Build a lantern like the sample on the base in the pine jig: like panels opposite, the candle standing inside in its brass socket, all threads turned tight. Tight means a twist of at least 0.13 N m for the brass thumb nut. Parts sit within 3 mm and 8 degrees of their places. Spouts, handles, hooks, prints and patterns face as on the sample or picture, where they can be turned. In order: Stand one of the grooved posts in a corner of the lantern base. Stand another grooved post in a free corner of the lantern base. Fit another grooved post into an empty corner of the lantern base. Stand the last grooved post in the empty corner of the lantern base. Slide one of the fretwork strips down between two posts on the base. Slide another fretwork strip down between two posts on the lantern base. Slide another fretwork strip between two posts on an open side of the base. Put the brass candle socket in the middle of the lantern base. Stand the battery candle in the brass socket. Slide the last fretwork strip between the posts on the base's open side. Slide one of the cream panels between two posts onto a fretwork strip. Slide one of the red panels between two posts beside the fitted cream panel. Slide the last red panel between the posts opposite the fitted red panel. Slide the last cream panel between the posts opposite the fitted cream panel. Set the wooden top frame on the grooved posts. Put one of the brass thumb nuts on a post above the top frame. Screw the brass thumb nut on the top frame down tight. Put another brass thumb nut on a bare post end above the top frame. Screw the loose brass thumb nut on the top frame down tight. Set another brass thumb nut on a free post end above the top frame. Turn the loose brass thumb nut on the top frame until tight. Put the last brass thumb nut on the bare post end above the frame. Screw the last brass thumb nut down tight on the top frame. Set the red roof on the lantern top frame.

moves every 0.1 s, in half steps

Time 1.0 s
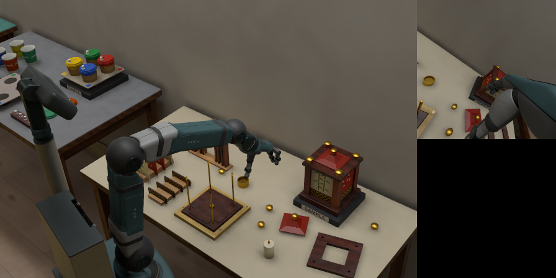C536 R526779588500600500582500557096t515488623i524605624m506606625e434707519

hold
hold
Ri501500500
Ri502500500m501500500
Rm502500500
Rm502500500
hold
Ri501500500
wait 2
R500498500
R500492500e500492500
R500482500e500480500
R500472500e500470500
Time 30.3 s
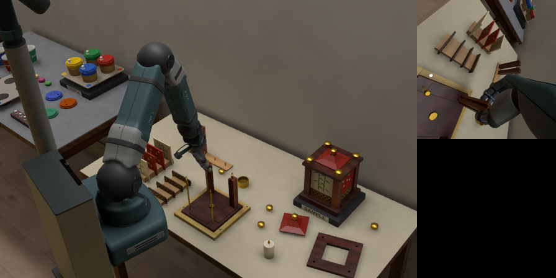C536 R481805623545588483470533590021t516529625i524566625m506564625e454668574

Rt500499500i500501500m500501500
Rt500497500i500503500m500504500
Rt500495500i500505500m500506500
Rt500491499i500509500m500509500
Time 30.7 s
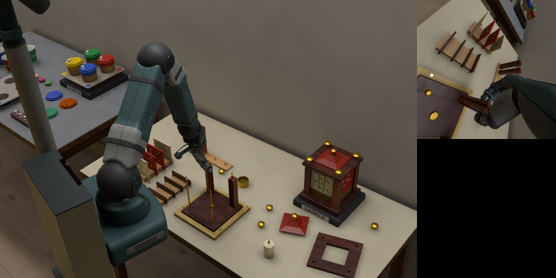C536 R481805623545588483470533590029t516525625i524570625m506569625e454668574

Ri500506500
R500500500t500496500m500504500
hold
hold
R500500500502502500500
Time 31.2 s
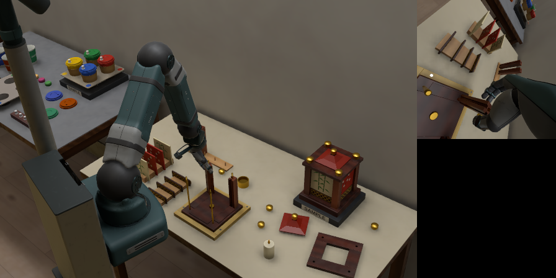C536 R481805623545588483470533590040t515519624i524575625m506575625e454668574

R500500500508514503500
R502500500515526508500
R504500501520540513500
R506500499526548516500
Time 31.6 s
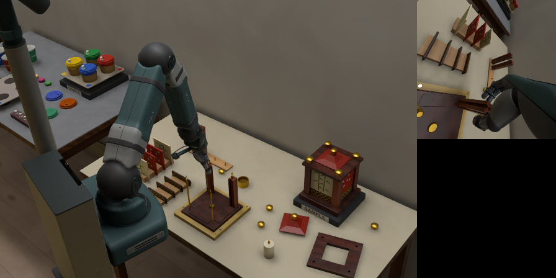C536 R481805623535593484490520597040t516519624i524575625m506575625e455668574

R506498499527552520500
R507498497525552522500
R507498497521548523500
R505500497519542521500
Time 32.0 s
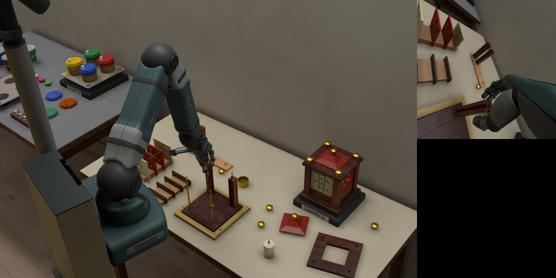C536 R481805623515599492524504597040t516519624i524575625m506575625e457668573

R504500499515538520500
R504500499513536520500
R507500497513540524500
R507500495514548528500
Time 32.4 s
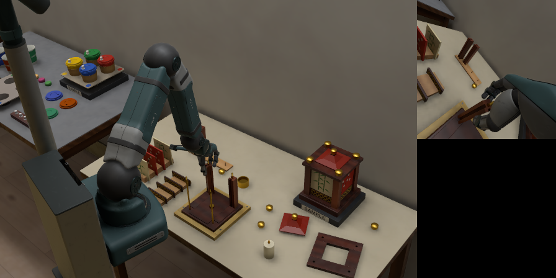C536 R482805623497600501551501586040t516519624i524575625m506575625e459669573

R507500495512552532500
R507500495509552534500
R507502497507552535500
R507502497505554535500
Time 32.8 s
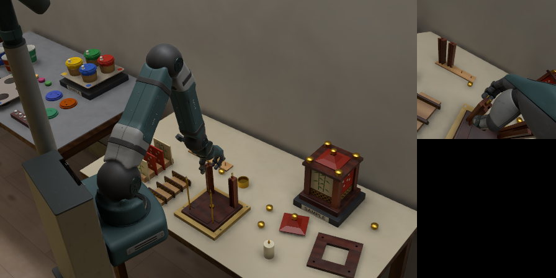C536 R482806623475596513578512561040t516519624i524575625m506575625e460669572

R507502495501552535500
R507502495500548530500
R505502497499538524500
R502500498498526516500t500507500i500495500m500494500
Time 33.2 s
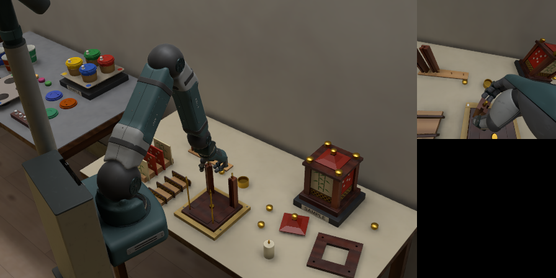C536 R482806623462589523589530534040t516520624i524574625m506574625e462669571

R502500498499512508500t500513500i500489500m500488500
R502500498500504502500t500512500i500489500m500488500
Rt500501500i499500500m500499500
Rt500502499i500502500m500500499
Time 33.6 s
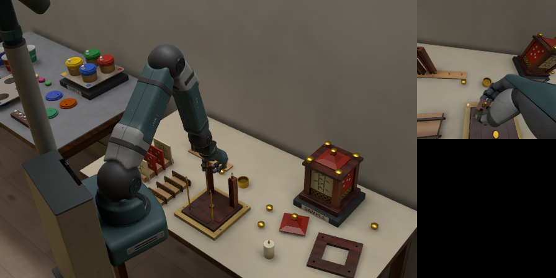C536 R482806623461589524590532530024t516528625i523567625m507567626e462669571

Rt500505499i500499500m500498499
Ri500497500
hold
Rm500497499
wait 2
R500494500500496498500
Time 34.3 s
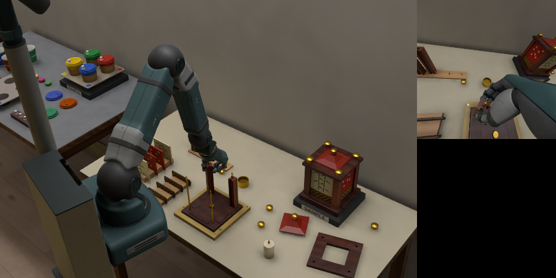C536 R482806622461589524590532530021t516529625i524565625m507566625e462669571

R500490500501492494500
R500492500502480488500
R498494502501466480500
R497496504499462478500
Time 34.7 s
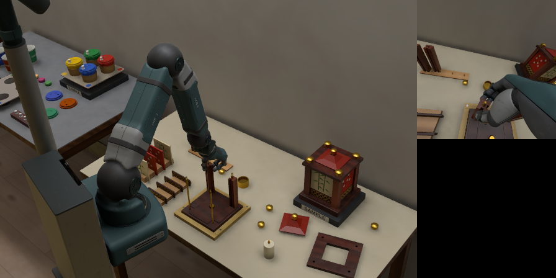C536 R482804622466592519587524543021t516530625i524565625m507566625e461668570

R497498504499464480500
R496500501499470482500
R496500499501474482500
R496498499507474477500
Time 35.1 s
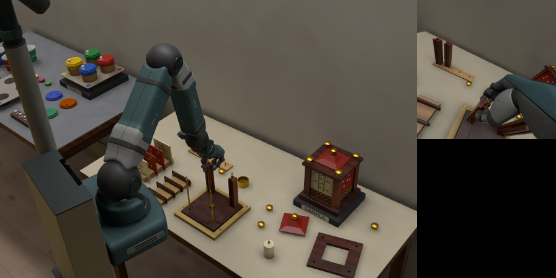C536 R482804622476596511577512562020t516530625i523565625m507565625e460668571

R496498499512474473500
R496500499509478477500t499503499i500498500m500497500
R498500500506486485500
R498500500503494492500
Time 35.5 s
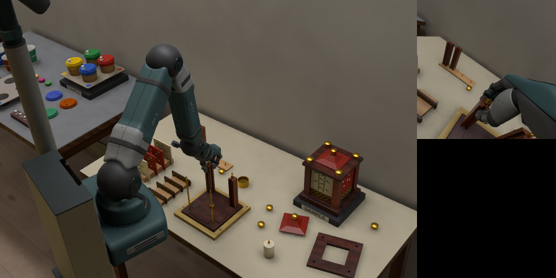C536 R482804623490598515567496574019t515530624i524565626m507565626e460669572

R498500500503498496500
hold
R500500500500500500500
hold
hold
